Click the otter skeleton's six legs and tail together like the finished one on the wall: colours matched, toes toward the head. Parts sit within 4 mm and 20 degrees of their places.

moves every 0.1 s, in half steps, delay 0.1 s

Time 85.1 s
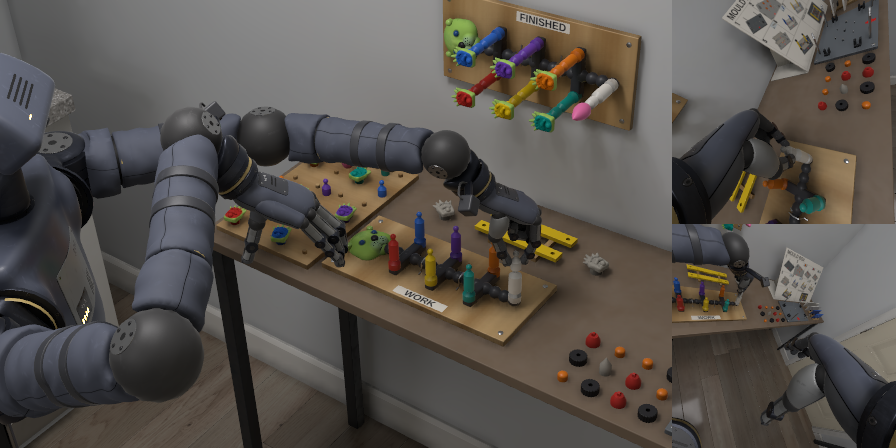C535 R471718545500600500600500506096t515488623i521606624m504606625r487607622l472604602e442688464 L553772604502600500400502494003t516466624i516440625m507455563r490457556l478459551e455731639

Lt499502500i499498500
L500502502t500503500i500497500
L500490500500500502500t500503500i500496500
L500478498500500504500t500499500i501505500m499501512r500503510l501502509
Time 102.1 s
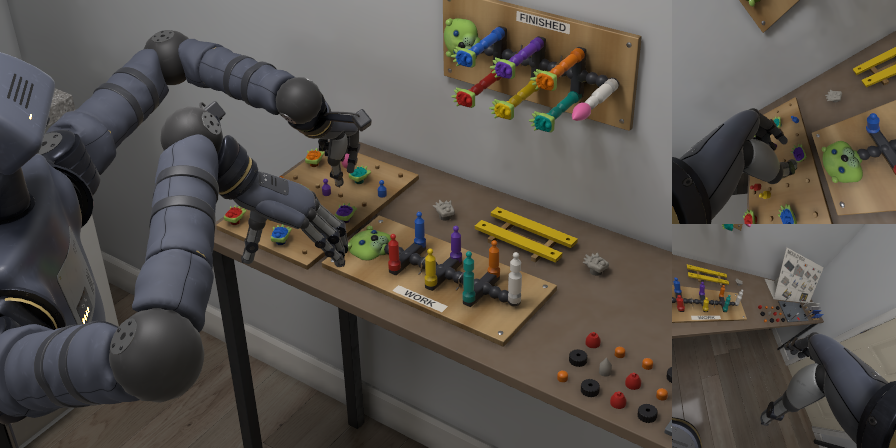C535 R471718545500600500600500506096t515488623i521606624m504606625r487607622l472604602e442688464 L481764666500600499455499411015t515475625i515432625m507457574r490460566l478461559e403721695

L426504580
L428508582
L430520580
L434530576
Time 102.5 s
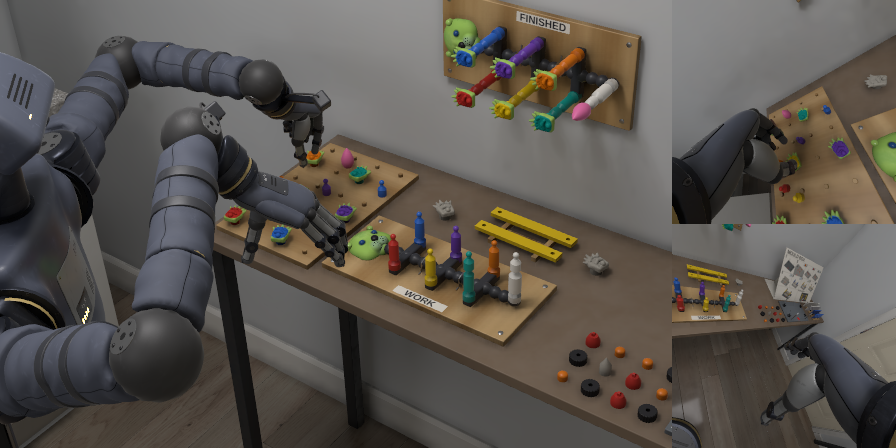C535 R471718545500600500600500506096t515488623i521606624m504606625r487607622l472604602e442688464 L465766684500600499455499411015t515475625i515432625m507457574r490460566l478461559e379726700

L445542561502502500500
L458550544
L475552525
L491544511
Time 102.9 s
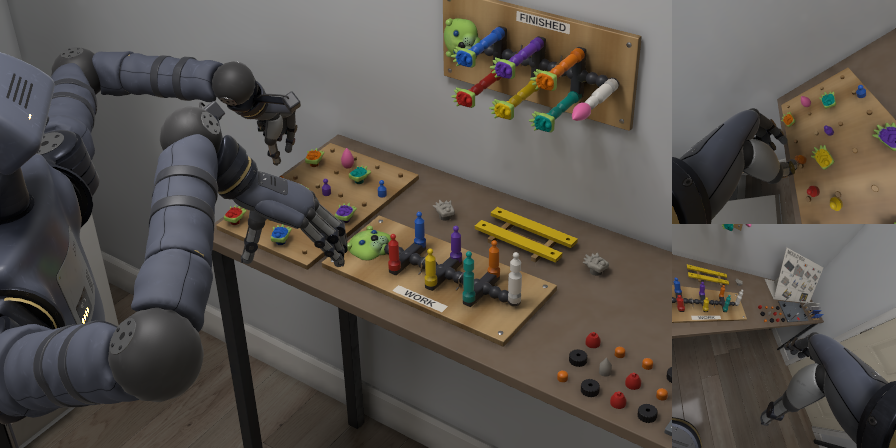C535 R471718545500600500600500506096t515488623i521606624m504606625r487607622l472604602e442688464 L454776696500600500454500411015t515475625i515432625m507457574r490460566l478461559e365729699

L498526502
hold
hold
hold
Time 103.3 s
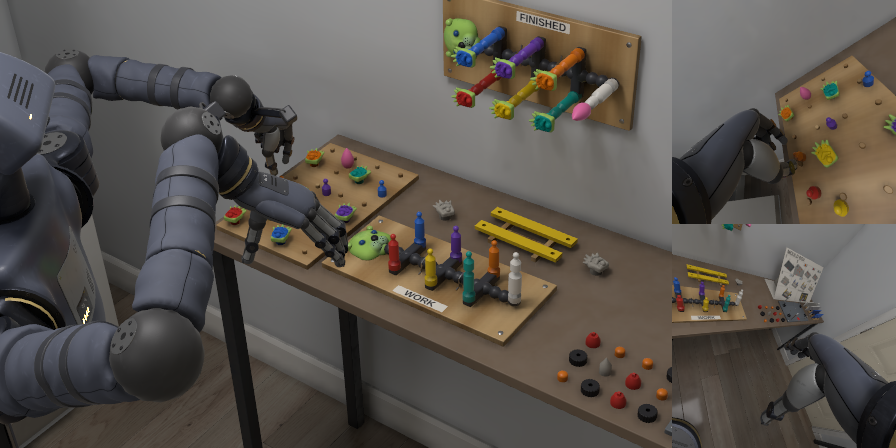C535 R471718545500600500600500506096t515488623i521606624m504606625r487607622l472604602e442688464 L454780697500600500454500411015t515475625i515432625m507457574r490460566l478461559e364729699

hold
L500520500
L500540500
L500544498
L500538500t500495499i500503500
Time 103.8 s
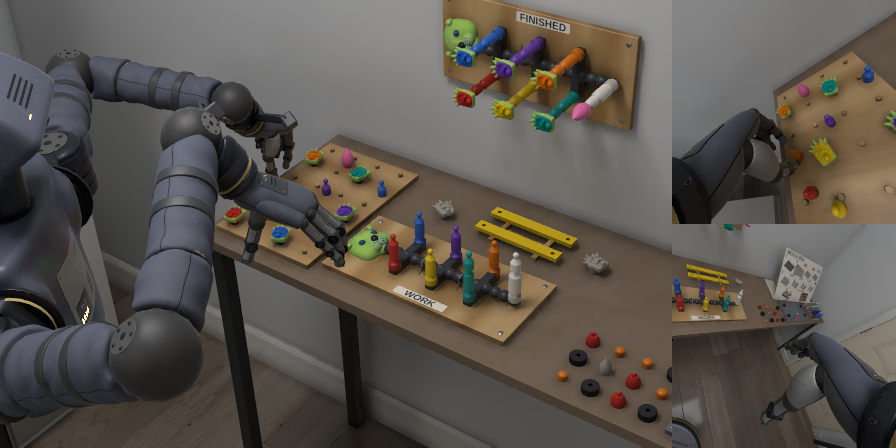C535 R471718545500600500600500506096t515488623i521606624m504606625r487607622l472604602e442688464 L454785697500600500454500411015t515475625i515432625m507457574r490460566l478461559e365729699

L498526500t500494499i500504500
L500512500t500494500i500504500
Li500504500
Lt500497500i500504500
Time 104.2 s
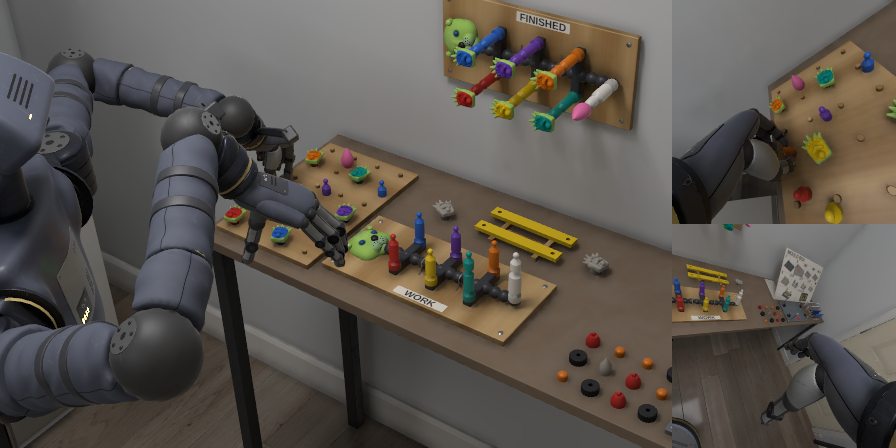C535 R471718545500600500600500506096t515488623i521606624m504606625r487607622l472604602e442688464 L454791697500600500454500411008t515469624i515435625m507457574r490460566l478461559e365729699

L500500500t500496500i500504500
L500498500t500495500i500505500
L500488500t500499499i500502499e496506498
L500472498t501494498i501507498m500500498r500500499l501500499e496506498
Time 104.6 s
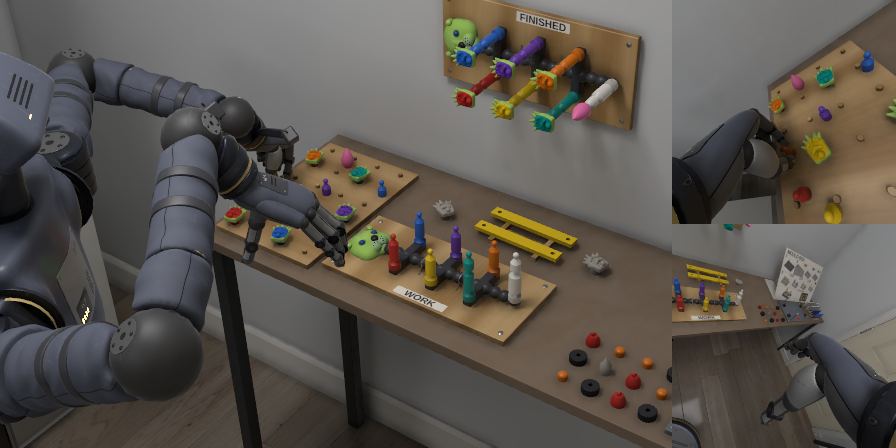C535 R471718545500600500600500506096t515488623i521606624m504606625r487607622l472604602e442688464 L454790697500600500454500411004t515467625i515438626m507457574r490460566l478461559e365730699

L502456496t501488496i502512496m500500497r500500497l501500497e498502498
L508440494500502500500t501486496i502513496e504500500
L521428483500504500500t501485496m500500497r500500497
L536424470500506500500i502513496m500500497r500500497l501500498
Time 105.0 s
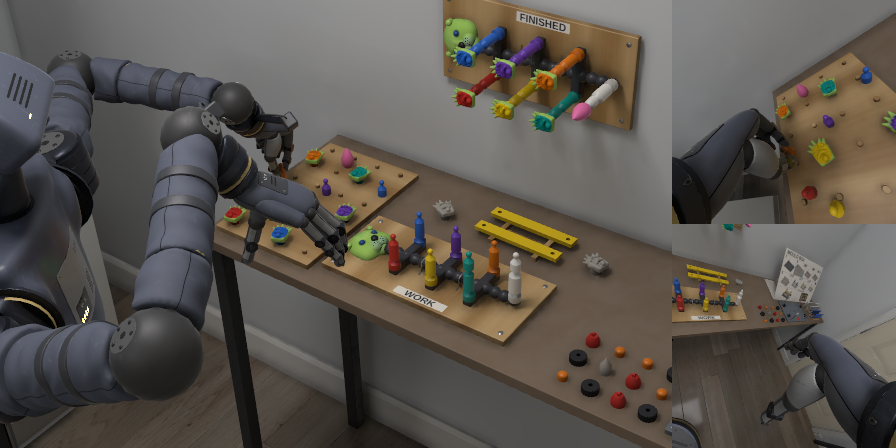C535 R471718545500600500600500506096t515488623i521606624m504606625r487607622l472604602e442688464 L455780696500600500454500411003t515466624i516440625m507457572r490460563l479461556e367730699

L554434457500506500500m500500497l501499498
L567448446500506500500t502486495m500500497r500500497l500499498
L575464440500506500500m500500497r500500497l500500498
L579478436500506500500
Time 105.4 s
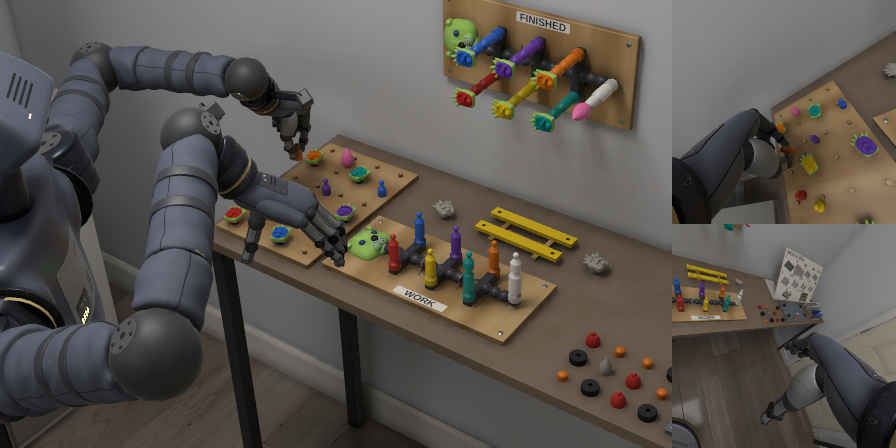C535 R471718545500600500600500506096t515488623i521606624m504606625r487607622l472604602e442688464 L465767687500600500450500413003t514466624i515440625m507456569r490460560l479460554e379726700

L578488434500506500500m500500497r500499497l500499498
L580494433500506500500e597472473
L581500435500506500500m500500497
L581500435502506498500
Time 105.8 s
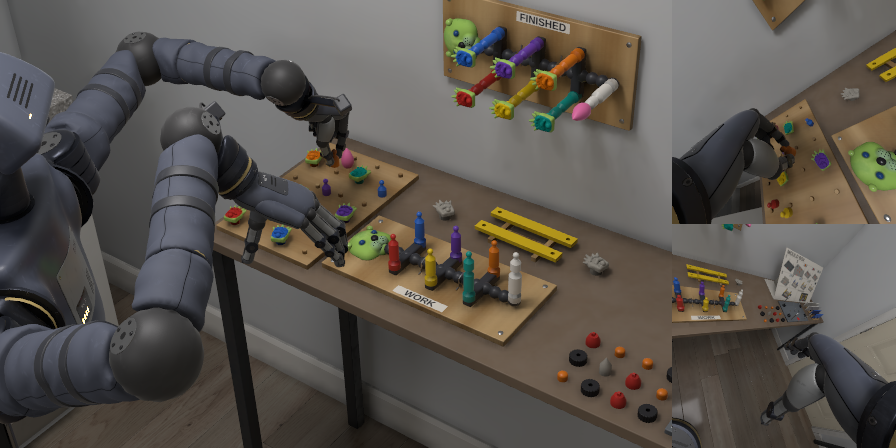C535 R471718545500600500600500506096t515488623i521606624m504606625r487607622l472604602e442688464 L485764671500600500446500416003t515466624i515439625m507456565r491459557l479459552e406719694

L578500434500506498500m500499498r499499499l500499499
L579500436500504498500
L581500435500504500500
L580500433500506500500
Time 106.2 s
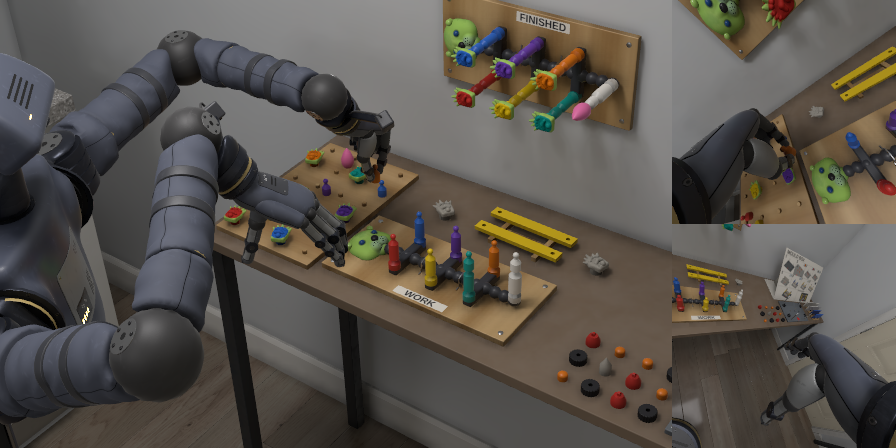C535 R471718545500600500600500506096t515488623i521606624m504606625r487607622l472604602e442688464 L503764657500600500443501418003t515466624i515439625m507455563r490458556l478458551e425718683

L578500434500506498500e573494436
L579500436500506498500e566492432
L579500436500506498500t503487496r500499500e564496426
L579500436502506498500e560500421
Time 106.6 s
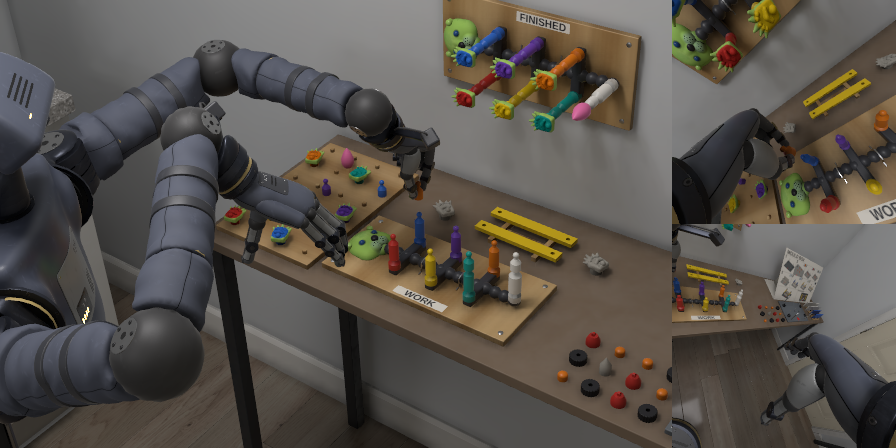C535 R471718545500600500600500506096t515488623i521606624m504606625r487607622l472604602e442688464 L521764643500600500439500421003t515466624i515439625m507455563r490458556l478458551e441716667

L581502435502506498500e557504413
L579504436500506498500e551508409
L571506442500506498500e545510409
L559510453e531510418
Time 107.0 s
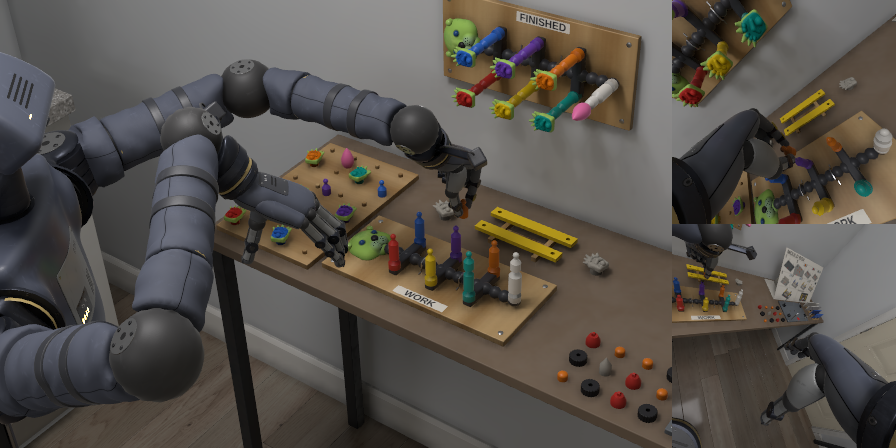C535 R471718545500600500600500506096t515488623i521606624m504606625r487607622l472604602e442688464 L538764628500600501436501424003t516466624i515440625m507455563r490457556l478458551e452718647

L540516468500504498500
L525522481
L512514493
hold
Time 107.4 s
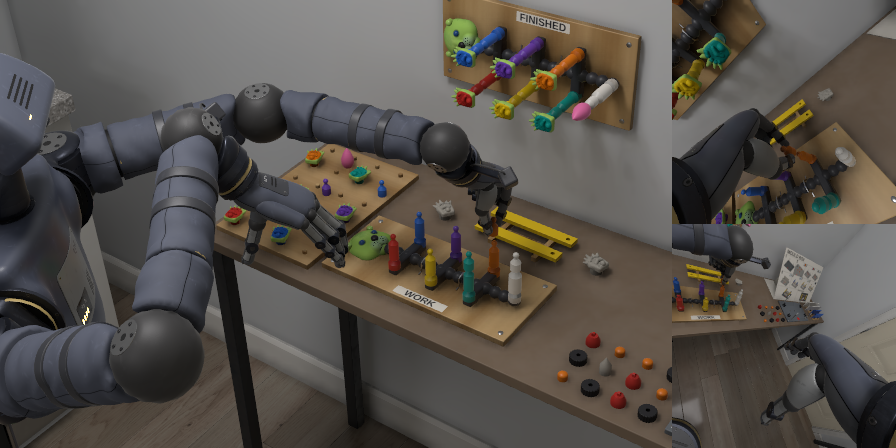C535 R471718545500600500600500506096t515488623i521606624m504606625r487607622l472604602e442688464 L546768622501600501434501425003t516466624i515440625m507455563r490457556l478458551e455720638

hold
hold
L498506498t502485495i503515494
L496514496502500498500t502484495i503516494
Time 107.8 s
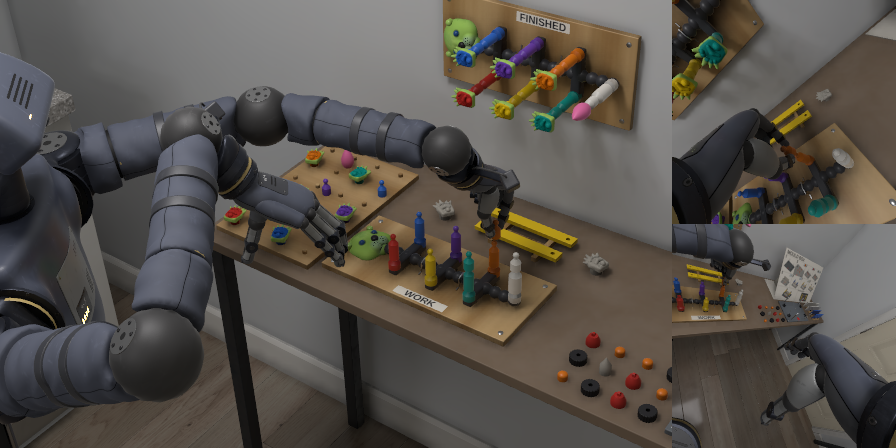C535 R471718545500600500600500506096t515488623i521606624m504606625r487607622l472604602e442688464 L546768622501600501434501425003t516466624i515440625m507455563r490457556l478458551e456720638

L496518498
L498514500t501488496i501512496
L500508500t500496499i500504499
L500504500t500501500i500499500
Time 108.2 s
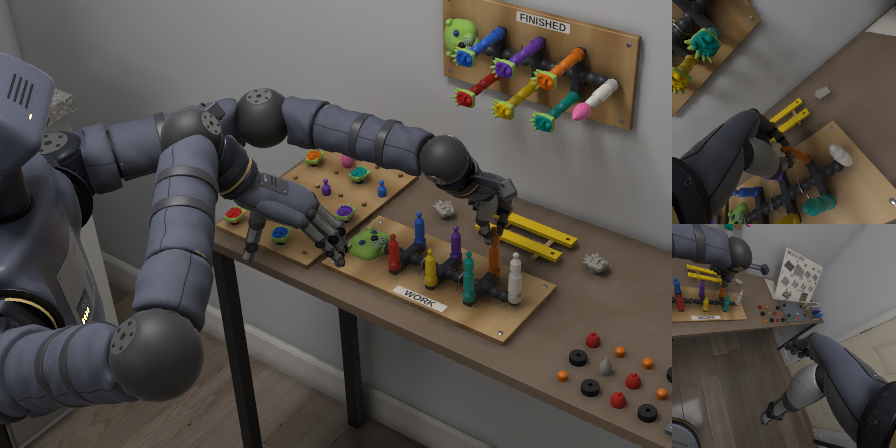C535 R471718545500600500600500506096t515488623i521606624m504606625r487607622l472604602e442688464 L546771621502600502434503425003t515466624i516440625m507455563r490457556l478458551e455722639

L500504500t500502500i500498500
L500502500t500503500i500497500
L502492502498500502500t500503500i500497500
L502480500496500504500t500495500i500504500m499501512r500502510l501503509
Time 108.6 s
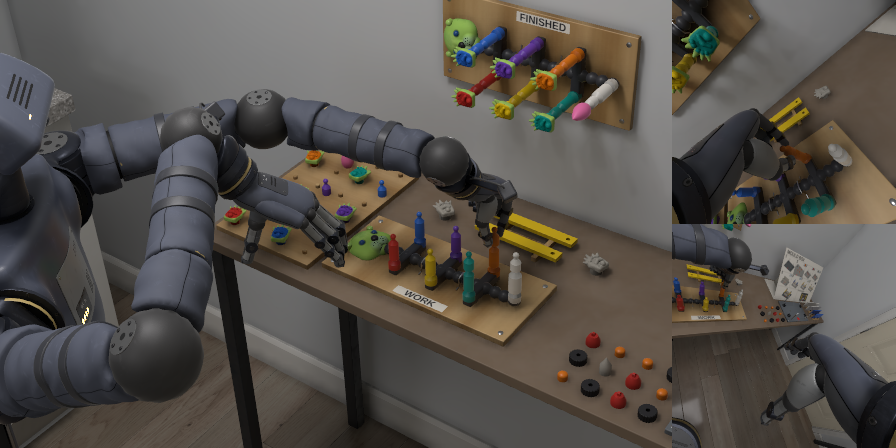C535 R471718545500600500600500506096t515488623i521606624m504606625r487607622l472604602e442688464 L546772621502600502434502425008t515469624i516437625m507455563r490457556l478458551e456722638

L500482500498500504500
L500492500
Lt500495500i501505500l500500502
Lt500496500i501505500
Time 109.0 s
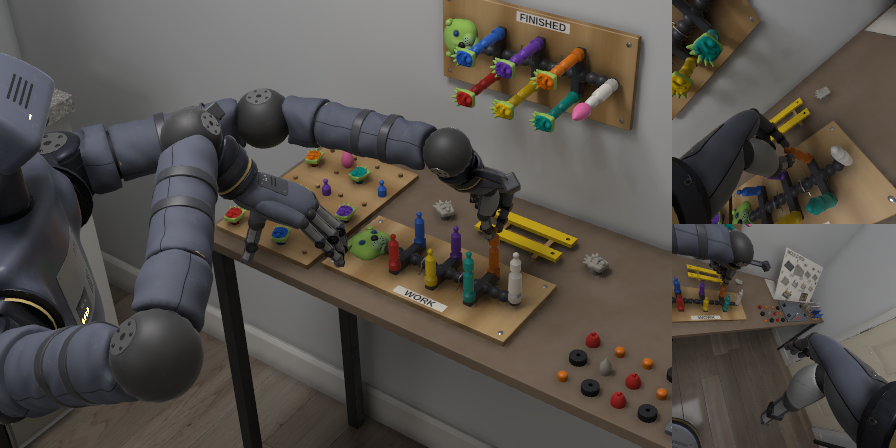C535 R471718545500600500600500506096t515488623i521606624m504606625r487607622l472604602e442688464 L546769621500600500434500425000t515464624i516441625m506456574r490459566l479461560e456721637

Lt500496500
Lt500496498i500504498m500500499
Lt501489496i501510496m500500497r500500498l500500498
Lt502483493i502515493r500500497l501500497
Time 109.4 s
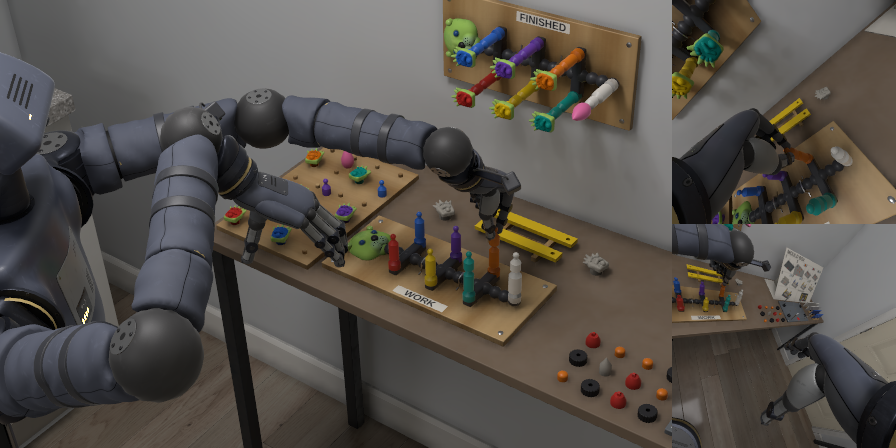C535 R471718545500600500600500506096t515488623i521606624m504606625r487607622l472604602e442688464 L546769621500600500434500425000t515463625i516443626m506456574r490459566l479461560e456721637

Li503515494m500500497
L500502500i503516494m500500497r500500497l501499497
L500514500i503515494m500500497r500500497
L500526500500500502500m500500497l500500498
